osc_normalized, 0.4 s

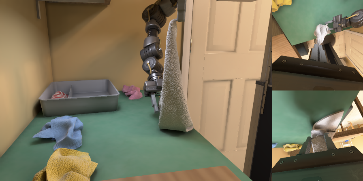R 401 -7 56, -1 74 -67, -100 -2 0, 44. L 385 85 374, 1 0 -100, -49 -87 0, 3. Base. Camera 617 674 301, -16 -96 -24, -99 16 0

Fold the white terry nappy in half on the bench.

[0.007, -0.012, 0.009, 0.000, 0.000, 0.000, 0.21, 0.000, 0.000, 0.000, 0.000, 0.000, 0.000, 1.00, 0.000, 0.000, 0.000]
